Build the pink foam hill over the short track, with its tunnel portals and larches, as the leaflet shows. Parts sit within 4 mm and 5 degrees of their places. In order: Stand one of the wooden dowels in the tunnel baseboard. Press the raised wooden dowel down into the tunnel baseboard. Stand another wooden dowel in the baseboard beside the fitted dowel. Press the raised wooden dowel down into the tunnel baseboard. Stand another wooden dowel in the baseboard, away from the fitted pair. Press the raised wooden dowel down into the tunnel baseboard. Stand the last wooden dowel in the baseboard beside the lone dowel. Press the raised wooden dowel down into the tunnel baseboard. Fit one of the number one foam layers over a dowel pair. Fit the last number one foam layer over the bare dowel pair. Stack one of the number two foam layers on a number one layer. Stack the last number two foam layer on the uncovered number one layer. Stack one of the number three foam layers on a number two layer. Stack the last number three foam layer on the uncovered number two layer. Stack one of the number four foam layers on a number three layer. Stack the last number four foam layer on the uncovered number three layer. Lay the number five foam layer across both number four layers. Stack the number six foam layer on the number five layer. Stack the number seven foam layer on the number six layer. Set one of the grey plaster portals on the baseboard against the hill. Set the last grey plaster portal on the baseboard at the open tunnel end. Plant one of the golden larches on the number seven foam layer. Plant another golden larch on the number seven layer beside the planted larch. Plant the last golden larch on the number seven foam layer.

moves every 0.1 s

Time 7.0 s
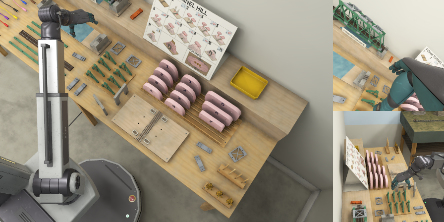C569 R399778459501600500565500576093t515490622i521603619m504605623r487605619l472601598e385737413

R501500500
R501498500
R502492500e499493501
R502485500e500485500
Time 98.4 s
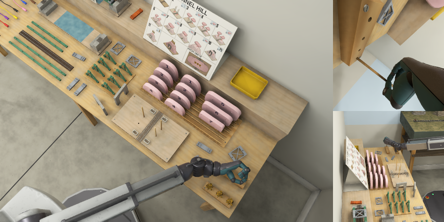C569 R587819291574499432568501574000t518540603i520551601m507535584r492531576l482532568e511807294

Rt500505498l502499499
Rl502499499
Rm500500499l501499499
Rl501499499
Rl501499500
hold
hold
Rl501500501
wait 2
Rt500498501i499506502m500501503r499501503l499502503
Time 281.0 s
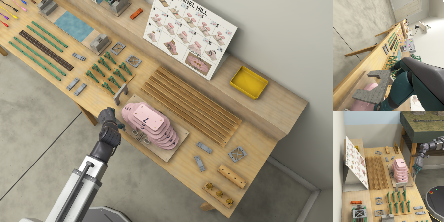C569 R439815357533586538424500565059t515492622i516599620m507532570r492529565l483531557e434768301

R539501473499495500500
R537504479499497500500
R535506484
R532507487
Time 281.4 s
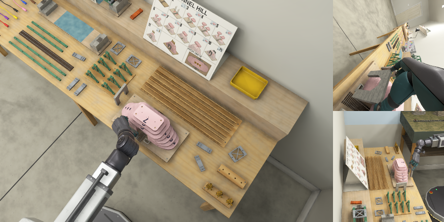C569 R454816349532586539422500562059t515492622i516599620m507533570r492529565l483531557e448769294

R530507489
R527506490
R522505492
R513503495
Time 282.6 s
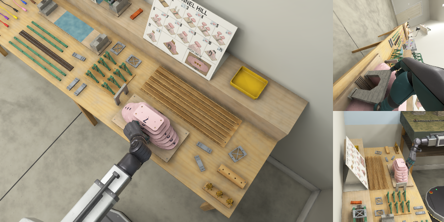C569 R464819345532586539422501562059t515492622i516599620m507533570r492529564l483531557e458771291

R503504503
R502503501
R501502500500500501500
R501502500
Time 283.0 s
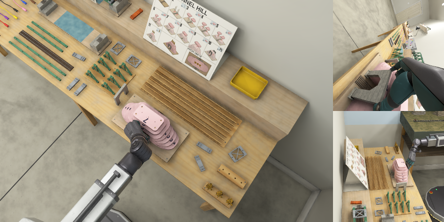C569 R465821346532587538422500563059t516492622i516599620m507533570r493529564l483531556e458772292

R501502500t500519502
R500502500
R500502500
R501503500
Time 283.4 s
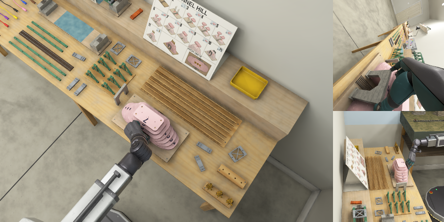C569 R465822346532587538422501563059t515492622i516599620m507533570r493529564l483531556e458773292

R501504500
R501504500
hold
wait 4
Rt499494499i500499500r501500500l502500500
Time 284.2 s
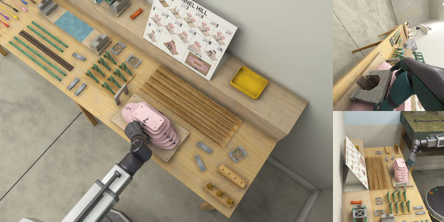C569 R465823346532587538422501563059t515492622i516599620m507533570r493529564l483531556e458774292

Rt500495499i500499500r500500501
Ri500499500r499500500
Rt500497498r499500500
Rt500497498i500501500
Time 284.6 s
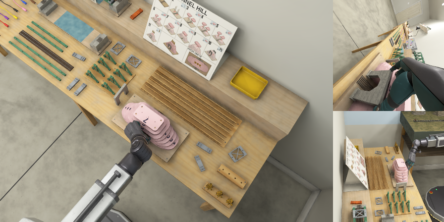C569 R465823346532587538422500563064t515487621i516599620m507533570r493529565l484531556e458774292

Rt499497498r500500499
Rt499495498
Ri500499500
hold
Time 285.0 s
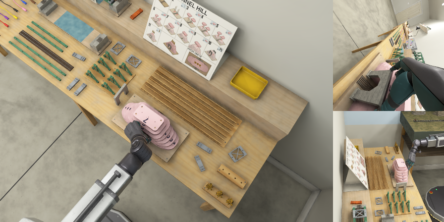C569 R465823346532587538422500563070t514482618i516600620m507533570r493529565l485531556e458774292

hold
hold
R499501502
R497499503
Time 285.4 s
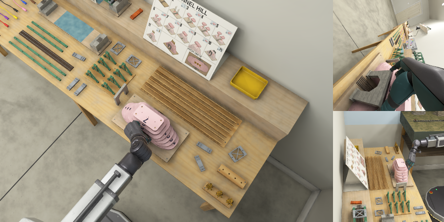C569 R464823347532587538422500563070t514481618i516599620m507533570r493529565l485531556e458774292

R498493502
R500487501
R501484500
R501483500
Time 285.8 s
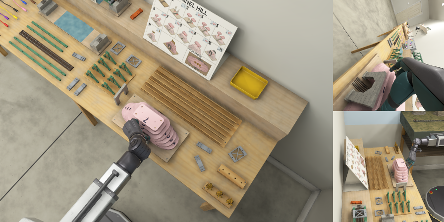C569 R463818347532587538422501563070t514481618i516599620m507533570r493529565l485531556e457770293

R501489500
R501496500
hold
hold
hold
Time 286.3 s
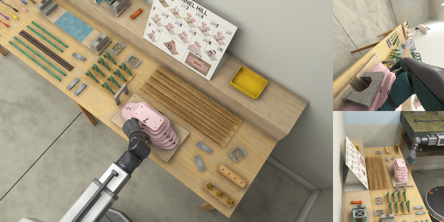C569 R463815347532587538422500563070t514481618i516599620m507533570r493529565l485531556e457768293

R498498507495504501500t501509504i500504499m499504517r498503513l499501513
R494497517489509503500l498501513
R489498529483516504500m500502512
R486500538479522504500m500502505r500501503l499501505
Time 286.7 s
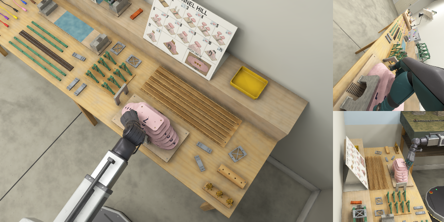C569 R460815355533593516434511574065t515489622i516603619m506536585r491531578l482532568e454764304

R483500543479527502500
R482501544481530499500m500501501l500501502
R482501544486532495500
R483501543490533492500
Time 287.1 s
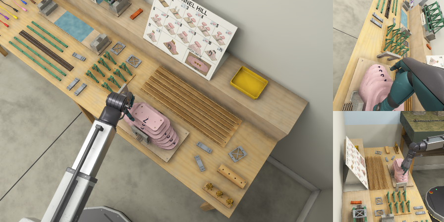C569 R452816372534591477473533590065t515490622i516603619m506537587r491531578l482532570e441760333

R483502541496534490500
R483502540501534488500
R484502539507532486500
R484502537511530485500
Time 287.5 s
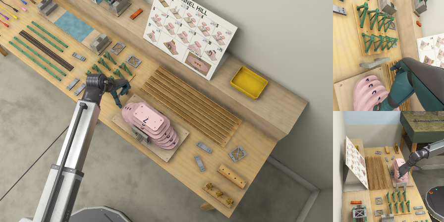C569 R445816389535586463525530592065t515490622i516603619m506537587r491531578l482532570e423762355

R484502534515527485500
R486503531517524486500
R490507522514516489500
R495511512509509494500
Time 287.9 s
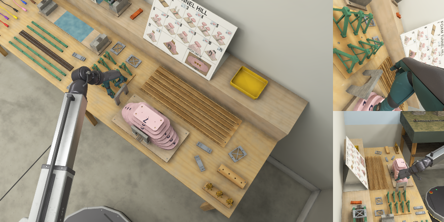C569 R439818401540586469554504584065t515490622i516603619m506537587r491531578l482532570e407769366

R499509504504504497500
hold
hold
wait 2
Rt500497499
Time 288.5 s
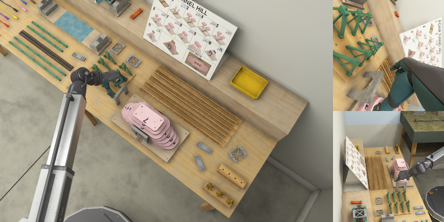C569 R439820402541586470556501583065t515490622i516603619m506537587r491531578l482532570e405772367

Rt500496498
hold
Rt500496498
Rt500495498
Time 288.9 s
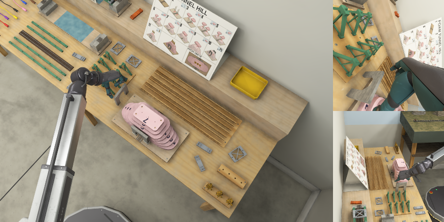C569 R439820402541586470556501583069t515486620i516603619m506537587r491531578l482532570e405772367

Rt500495498
hold
hold
hold
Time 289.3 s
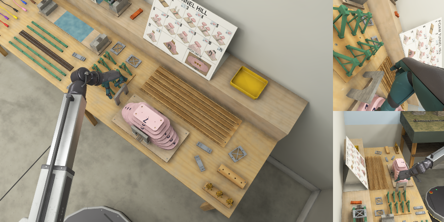C569 R439820402541586470556502583074t515481618i516603619m506537587r491531578l482532570e405772367

R502505499501500500500
R502511499
R502514499
R501514500
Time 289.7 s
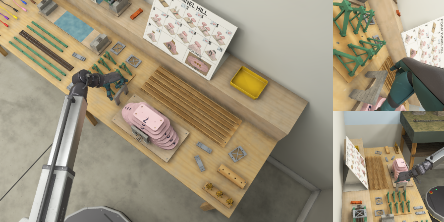C569 R439824402541586471556501583074t515481618i516603619m506537587r491531578l482532570e405775366

R501512500
R501509499
R500505497
R499502497
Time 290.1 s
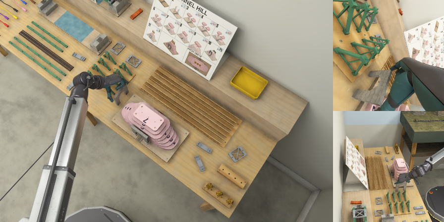C569 R439828401541586471556501583074t515481618i516603619m506537587r491531578l482532570e405779366

hold
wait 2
Rt500515504i500497501
Ri499496501
Rt500511503i499500500
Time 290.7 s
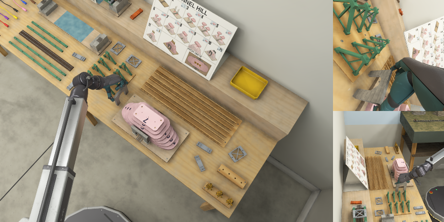C569 R439828401541586471556501583063t515491621i516601619m506537587r491531578l482532570e404779366

Rt500507502i500497501m500499499r500500499
Rt500510502i500489503m500498496r500499496l501499497
Rt501515502i501482504l501499496
R501500499i501484504m500498496r500499496l502499496
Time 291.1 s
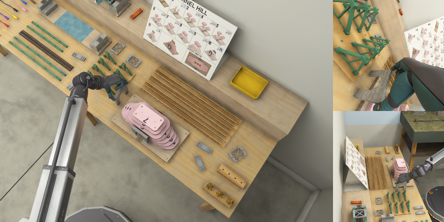C569 R439828401541586471556501583060t515493622i515601619m506535584r491531576l482532567e404779366

Rt501517501i501484503m500498496r500499496l502499496
Rm500498496r500499496l501500496
Ri500485503m500499496r500499496l501499496
Rm500499496r500499496l501499496
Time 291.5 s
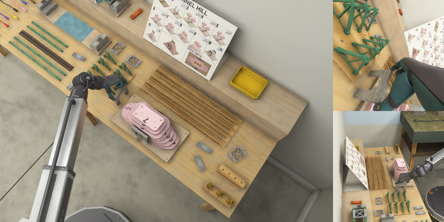C569 R438828401541586471556501583058t515494622i515601619m506533579r492530572l484531562e404779366

R501493500m500499496r500499496l500500496
R501481500m500499496r500499496
R501467500i501484504m500499496r500499496
R501454499m500500496r500500496l500501498
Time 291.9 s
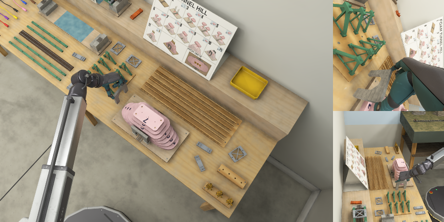C569 R439820401541586471556501583057t515494622i515601619m507532574r492528568l483531558e404772366

R501448499
R501447500
R501453500t499516501i500485503m500501498r500500497
R501463500
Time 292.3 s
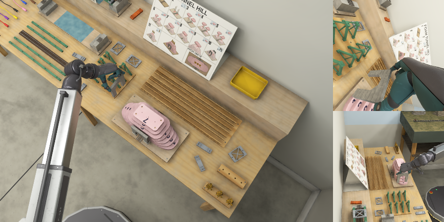C569 R438799401541587471556501583058t515494622i516600620m507532571r492529565l483531556e404753365

R501477499
R501490500
hold
hold
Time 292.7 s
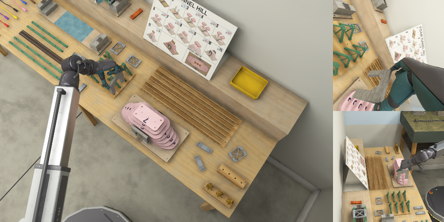C569 R438793401541586471556501583058t515494622i516600620m507533570r492529564l483531556e404748366

R502500499
hold
hold
hold
